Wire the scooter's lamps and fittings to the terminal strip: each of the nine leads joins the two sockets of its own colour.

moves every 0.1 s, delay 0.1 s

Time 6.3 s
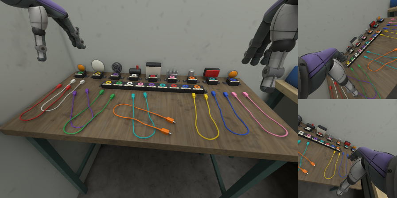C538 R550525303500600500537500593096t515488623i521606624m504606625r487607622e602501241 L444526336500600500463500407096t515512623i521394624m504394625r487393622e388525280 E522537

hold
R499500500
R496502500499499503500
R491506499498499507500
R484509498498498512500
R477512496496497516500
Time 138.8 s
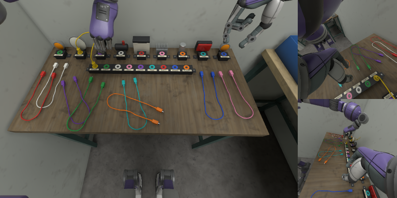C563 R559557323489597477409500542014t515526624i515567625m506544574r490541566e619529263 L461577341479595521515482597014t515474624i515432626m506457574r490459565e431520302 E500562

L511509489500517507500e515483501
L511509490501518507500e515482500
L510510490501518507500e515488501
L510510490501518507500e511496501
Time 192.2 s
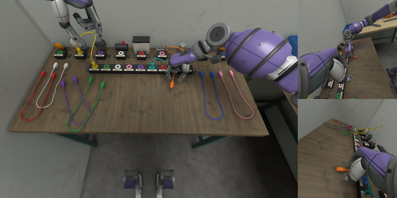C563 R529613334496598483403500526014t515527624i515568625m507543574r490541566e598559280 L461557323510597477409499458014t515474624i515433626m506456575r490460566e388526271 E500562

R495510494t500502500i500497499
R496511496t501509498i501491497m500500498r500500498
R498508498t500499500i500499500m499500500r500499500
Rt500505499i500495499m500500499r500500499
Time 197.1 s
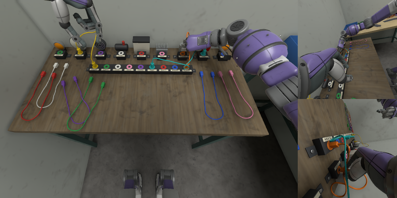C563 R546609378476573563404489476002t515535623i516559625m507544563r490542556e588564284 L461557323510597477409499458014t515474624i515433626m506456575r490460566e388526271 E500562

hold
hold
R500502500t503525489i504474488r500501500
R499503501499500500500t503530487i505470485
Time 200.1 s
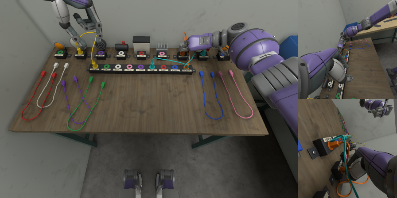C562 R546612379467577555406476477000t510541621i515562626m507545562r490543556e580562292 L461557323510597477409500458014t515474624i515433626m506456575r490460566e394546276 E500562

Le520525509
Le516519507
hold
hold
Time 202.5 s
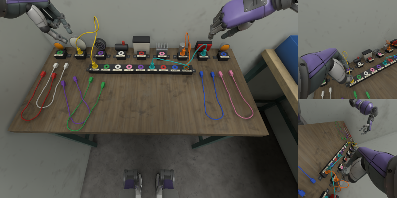C563 R558566339498590544400501493014t515526624i515568625m506543574r490540566e619539262 L435564339532594505495507400014t515474624i515433626m506456575r490460566e386557255 E500562

R507490470497495501500 L484507502500481498500
R504493484 L484508502500481498500
R501498496 L485508502501481498500
R500500500 L484509502501481498500
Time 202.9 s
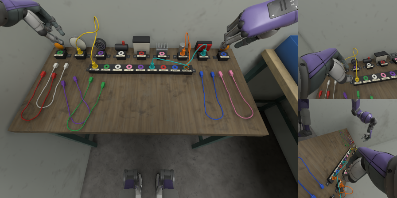C563 R561562325495591540401501487014t515526624i515568625m506543574r490540566e623535252 L428567341533593515523508403014t515474624i515433626m506456575r490460566e385558251 E500562

L484509501501481497500
L484509500502481497500
L484510500502481497500
L484511500502481497500
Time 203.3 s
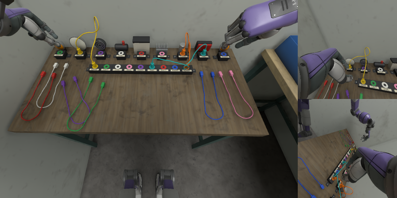C563 R561562325495592540401500487014t515526624i515568625m506543574r490540566e623535252 L421570342531591527550508414014t515474624i515433626m506456575r490460566e385560247 E500562

L484511499502481497500
L484511498502481497500
L484512498502481497500
L485513498502482497500
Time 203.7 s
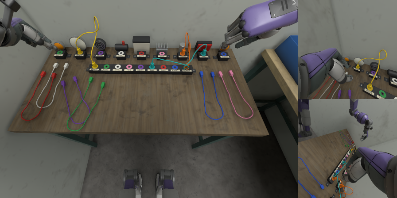C563 R561562325495592540401500487014t515526624i515568625m506543574r490540566e623535252 L414575342526589538573508432014t515474624i515433626m506456575r490460566e386564245 E500562

L484514497503481497500
L484514497504482497500
L484516497504482497500
L484518496504481497500
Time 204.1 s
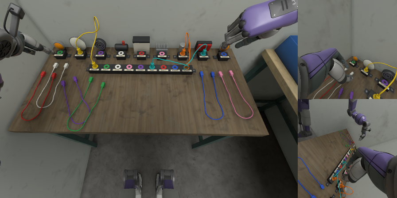C563 R561562325495592540401500487014t515526624i515568625m506543574r490540566e623535252 L407580341519586548589506454014t515474624i515433626m506456575r490460566e389570243 E500562

L485518496504482497500
L484520495505482497500
L484522495506482497500
L485526494506482497500
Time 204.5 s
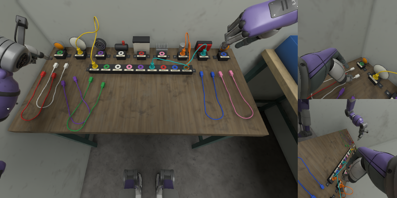C563 R561562325495592540401500487014t515526624i515568625m506543574r490540566e623535252 L399588340509582557598504480014t515474624i515433626m506456575r490460566e394577241 E500562

L485529495506482498500e514516493
L485535496506484498500e514515492
L487541496505487498500e514515491
L490541497
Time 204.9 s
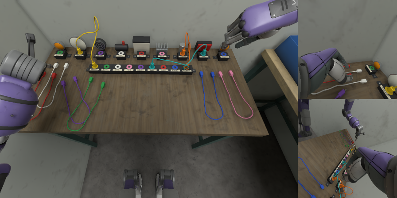C563 R561562325495592540401500487014t515526624i515568625m506543574r490540566e623535252 L392600338496576565600500506014t515474624i515433626m506456575r490460566e400584238 E500562

L495532500501498500500
L498519501
hold
hold
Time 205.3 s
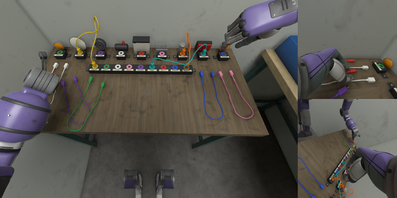C563 R561562325495592540401500487014t515526624i515568625m506543574r490540566e623535252 L389614337493574567599499512014t515474624i515433626m506456575r490460566e404588235 E500562

hold
hold
L496503504
L492507509500499500500
L491510511
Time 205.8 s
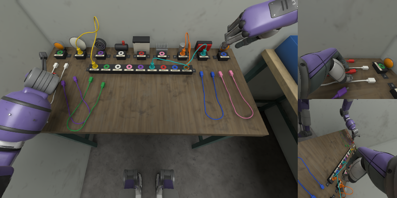C563 R561562325495592540401500487014t515526624i515568625m506543574r490540566e623535252 L388615339492574567599499512014t515474624i515433626m506456575r490460566e404588236 E500562

L492511510t500499500i500501500
L495511507t500493499i500506499m500500499r500500499
L498509504t500498500i500502500m500500499r499500500
Lt501493498i501507498r500500499
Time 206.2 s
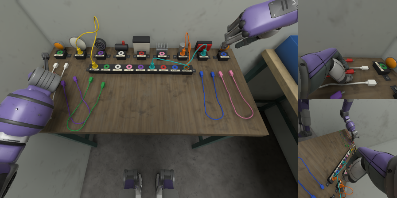C563 R561562325495592540401500487014t515526624i515568625m506543574r490540566e623535252 L385619342492574567599499513009t515470624i515436625m506456574r490460566e405589239 E500562

Lt500501500i500498500m500500501r500500501
Lt500500501i500500501
L500501500t499499501i499501501
Lt499498501
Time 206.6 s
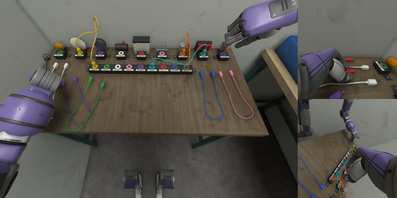C563 R561562325495592540401500487014t515526624i515568625m506543574r490540566e623535252 L385620342492574567599499513007t516468624i516437625m506456575r490460566e406589239 E500562

Lt499496500i500505500
Lt499495500i500505500
Lt499496500
Lt500492497i501507497m500500499r500500499
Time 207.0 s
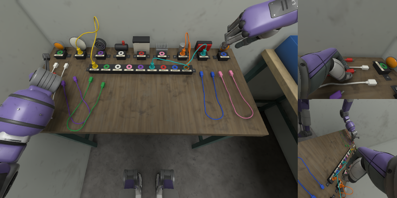C563 R561562325495592540401500487014t515526624i515568625m506543574r490540566e623535252 L385620342492574567599499513003t516467625i515440626m506456575r490460567e406589239 E500562

Lt501485494i503514494m500500497r500500497
Lt501479492i503519492
Lm500500497r500500497
Li503518493m500500497r500500497
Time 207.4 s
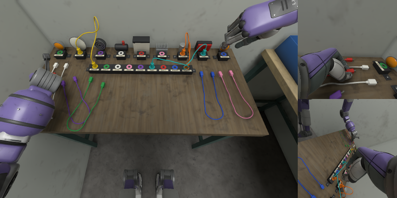C563 R561562325495592540401500487014t515526624i515568625m506543574r490540566e623535252 L385620342492574567599499513001t516465624i516442625m506456572r490460564e406589239 E500562

Lt501481493m500500497r500500497
Lm500500497r500500497
hold
Lm500500497r500499497
L500499500
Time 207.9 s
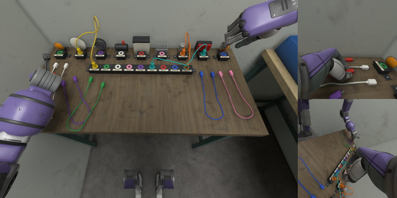C563 R561562325495592540401500487014t515526624i515568625m506543574r490540566e623535252 L385620342492574567599499513001t516465624i516442625m506456568r490460560e406589239 E500562

L500486500m500500497r500499498e494495502
L500470499t500484494i503516494m500500497r500499498e490491502
L501457496500501501500t500490497i502510497e487489501
L502449494t500492498i501508498m500499498r500499499e486487501
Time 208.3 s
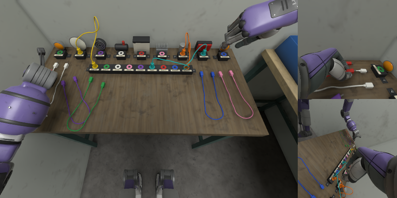C563 R561562325495592540401500487014t515526624i515568625m506543574r490540566e623535252 L385612342492574567599499513001t516465624i516441625m507456564r490458557e404587239 E500562

L502445492501503501500t500491497i501509497r500499499e484485500
L503443492502505501500t501489497i502512496e483484499
L503445491502507500500t501486496i502514495e483483499
L503445492502507500500t502484494i503515494e484481501
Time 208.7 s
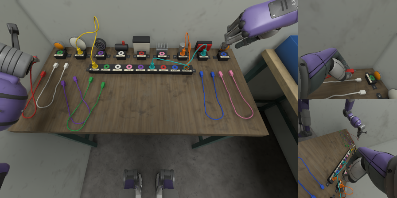C563 R561562325495592540401500487014t515526624i515568625m506543574r490540566e623535252 L387588339495573569600501507002t515465624i516441626m507455563r490457555e397581239 E500562

L502443492502508501500t501487495i502513495e484480502
L502445493502508501500t501489496i502511496e485480504
L503445494503509501500t501491497i501509497e486479506
L504445496503510501500t501492498i501508498e487478508
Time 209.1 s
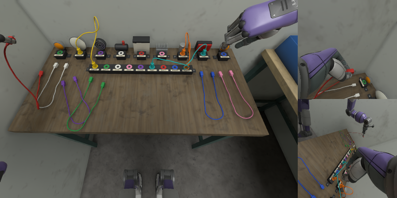C563 R561562325495592540401500487014t515526624i515568625m506543574r490540566e623535252 L388564335502570571600502496002t515465624i516441625m507455563r490457555e390573240 E500562

L506444499503511501500e488476512
L508445502503512501500i501509497
L510446505503513501500t501490497
L511445506503514501500t501488496i502512496
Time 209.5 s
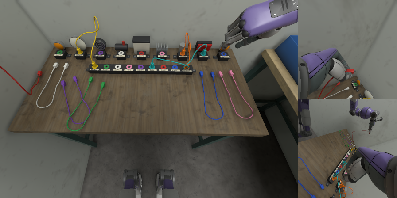C563 R561562325495592540401500487014t515526624i515568625m506543574r490540566e623535252 L392540335513567573598504479003t515466624i516441625m507455563r490457555e385562245 E500562

L512445505503515501500t501486495i502513495
L516449503502516501500t502484494i503515494
L529463500502517500500t502483494i503517493
L542477497503518500500t502481493i503519492
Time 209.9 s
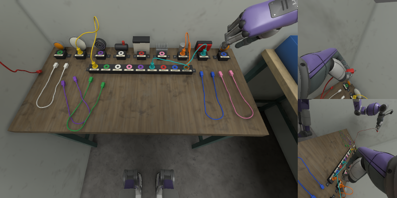C563 R561562325495592540401500487014t515526624i515568625m506543574r490540566e623535252 L399518337528566570591506458002t516465624i516441625m507455563r490457555e382549253 E500562

L549491495502519501500
L551498494502519501500
L550501493501520501500e506504510
L548501493500520501500
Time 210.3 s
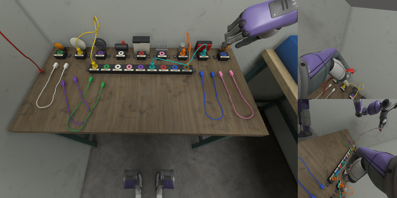C563 R561562325495592540401500487014t515526624i515568625m506543574r490540566e623535252 L420515334545564562576509435002t516465624i516441625m507455563r490457555e384548259 E500562

L546501493500520502500
L545502493499520502500
L543501493499519502500
L543501493499520503500
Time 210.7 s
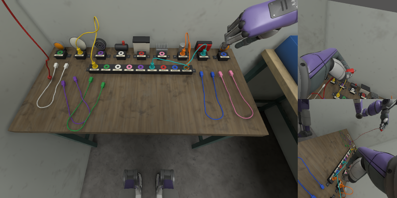C563 R561562325495592540401500487014t515526624i515568625m506543574r490540566e623535252 L441515331559566546553510416002t516465624i516442625m507455563r490457555e388549265 E500562

L541501493499519504500
L540501493499519505500
L539501493499519505500
L537503493499518505500
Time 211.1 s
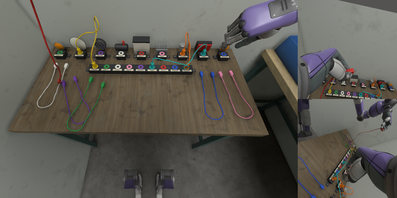C563 R561562325495592540401500487014t515526624i515568625m506543574r490540566e623535252 L459516327565571527527511404002t516465624i516442625m507455563r490457555e393548274 E500562

L535508492499518506500t503484494i503516494
L532514492500518507500t502486495i502514495
L526521493500518507500t501492498i501508498
L521526493500518508500
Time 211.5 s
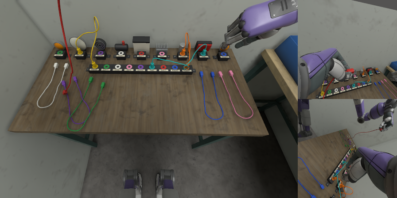C563 R561562325495592540401500487014t515526624i515568625m506543574r490540566e623535252 L473521323562578509499512401002t516465624i516441625m507455563r490457555e400548281 E500562

L518528493501518508500
L517529493502517509500
L516529493502517509500
L516528493503517510500
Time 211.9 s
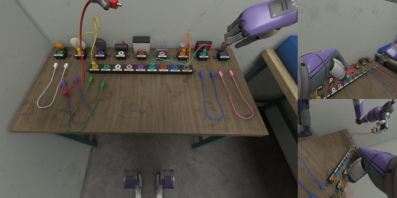C563 R561562325495592540401500487014t515526624i515568625m506543574r490540566e623535252 L481533319552585495472512405003t516465624i516441626m507455563r490457555e403553282 E500562

L516527493504516510500
L516526492504516510500
L516526492505516510500
L516526492506515509500
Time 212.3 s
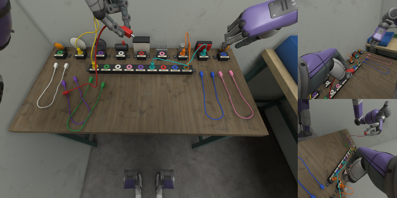C563 R561562325495592540401500487014t515526624i515568625m506543574r490540566e623535252 L487545316537592489448510415003t516465624i516441626m507455563r490457555e406557283 E500562

L516526492507515509500
L516526491507515510500
L515525492508515510500
L515525492509515509500
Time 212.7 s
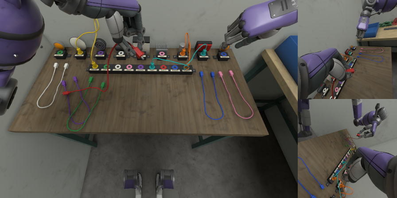C563 R561562325495592540401500487014t515526624i515568625m506543574r490540566e623535252 L493557312521597492429509430003t516465624i516441626m507455563r490457555e410560284 E500562

L515525495509515508500
L515525497510514508500
L514524501511514508500
L513523503512514508500
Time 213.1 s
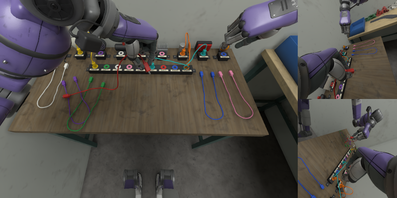C563 R561562325495592540401500487014t515526624i515568625m506543574r490540566e623535252 L499568311508600503414508449003t516465624i516441626m507455563r490457555e414563285 E500562

L512523506512514507500
L512522507512513506500
L512523508512513505500
L512522509513514505500
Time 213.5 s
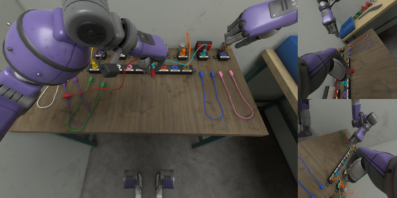C563 R561562325495592540401500487014t515526624i515568625m506543574r490540566e623535252 L504577314499598520405506469003t516465624i516441626m507455563r490457555e417566285 E500562

L511522509514513504500
L511523509514513504500
L511524509514513503500
L511524510515513502500
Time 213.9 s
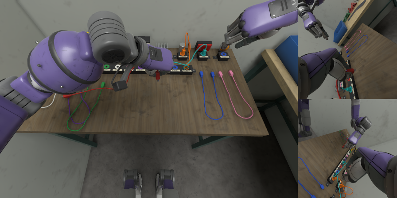C563 R561562325495592540401500487014t515526624i515568625m506543574r490540566e623535252 L509587319499592539401504489003t516465624i516441626m507455563r490457555e419570284 E500562

L510523511515513501500i502510496
L510522514515512501500i501509497
L509519519515512500500
L508515523514513499500t500490497i501509497
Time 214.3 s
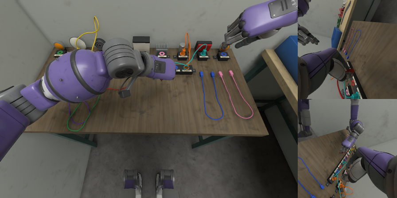C563 R561562325495592540401500487014t515526624i515568625m506543574r490540566e623535252 L514597325506581558400502509003t516466624i516441625m507455563r490457555e418573281 E500562

L506510530514512499500t500488496i502512496
L505506535513510499500t500491497i502510497
L505504535508507499500i501509497
L504503533504503499500t500492498
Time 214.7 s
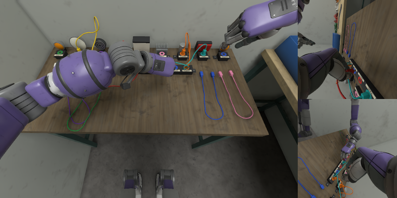C563 R561562325495592540401500487014t515526624i515568625m506543574r490540566e623535252 L517600339518569571403500525002t516465624i516441625m507455563r490457555e419572282 E500562

L503505525
L502507518
L502508513i501508497
L501508511t500491497
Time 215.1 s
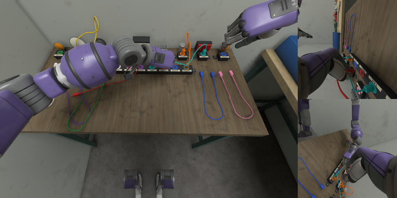C563 R561562325495592540401500487014t515526624i515568625m506543574r490540566e623535252 L518602349519567572403500526003t516466625i516441625m507455563r490457555e422569286 E500562

L500506506
L500502502
hold
hold
hold
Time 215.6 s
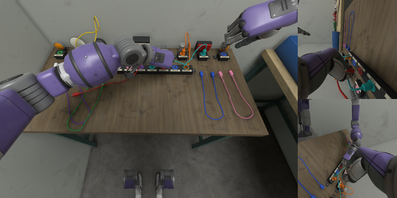C563 R561562325495592540401500487014t515526624i515568625m506543574r490540566e623535252 L518604352519567572403500526003t516465624i516441625m507455563r490457555e424569287 E500562

L501504504
L501508507
L500506506
hold
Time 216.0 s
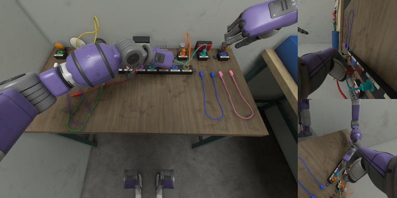C563 R561562325495592540401500487014t515526624i515568625m506543574r490540566e623535252 L519606353519567571403500526003t516465624i516441625m507455563r490457555e425569287 E500562

L500500500
hold
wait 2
L500504500500500502500
L500507499500500503500
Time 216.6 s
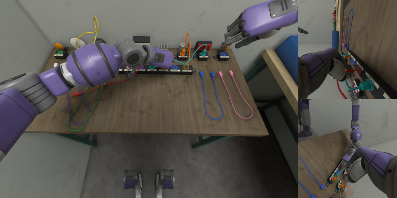C563 R561562325495592540401500487014t515526624i515568625m506543574r490540566e623535252 L519607354519567572403500526003t516465624i516441625m507455563r490457555e425569287 E500562

L500507499
L500506500
L499505501498501499500
L499505501496501497500
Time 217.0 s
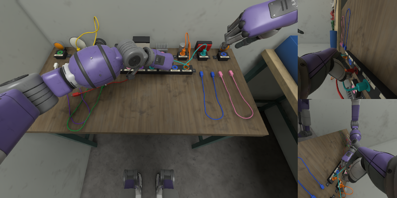C563 R561562325495592540401500487014t515526624i515568625m506543574r490540566e623535252 L518609354518568571404498526003t516465624i516441625m507455563r490457555e426570287 E500562

Lt501491497i502510497
L499503500498500499500t502489496i502512496
Lt502487496i502514495
Lt503485495i503516494
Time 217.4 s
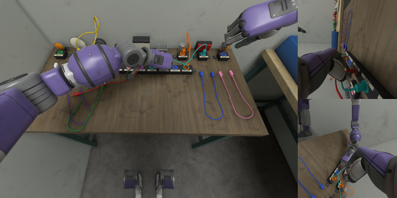C563 R561562325495592540401500487014t515526624i515568625m506543574r490540566e623535252 L518610354521570569404502527002t515465624i516441625m507455563r490457555e426569288 E500562

Lt503483495i503517494
Lt503482494i503519493
hold
Lt504482493
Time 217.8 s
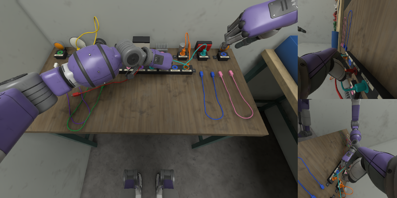C563 R561562325495592540401500487014t515526624i515568625m506543574r490540566e623535252 L518610354521570569404502527001t515464624i516441625m507455563r490457555e425569288 E500562

L499503501t504478491i504523490r500500501
L498504501499499500500t506470486i507531484
L497506502498499499500t506469485i506532483
L496508502497500498500i505533482
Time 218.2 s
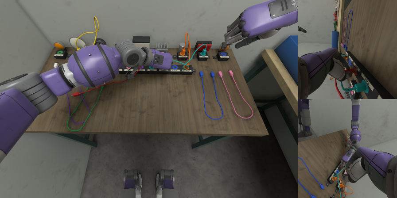C563 R561562325495592540401500487014t515526624i515568625m506543574r490540566e623535252 L518610354521570568404503526000t515463624i516441625m507455563r490457556e425570288 E500562

L497508502496500498500t506469485
L497510501496500499500
L497510501496500499500
L496512501496500499500
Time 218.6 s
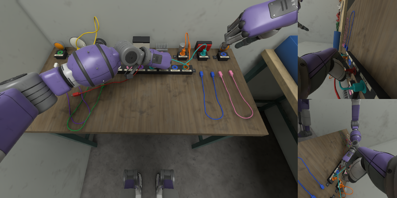C562 R561562325495591540401500487014t515526624i515568625m506543574r490540566e623535252 L518611354524572565404507527000t514463623i516441625m507455563r490457556e425569288 E500562

L495513502496500499500
L494514502496500499500
L494515502496500499500t506469485r500500499
L495515502
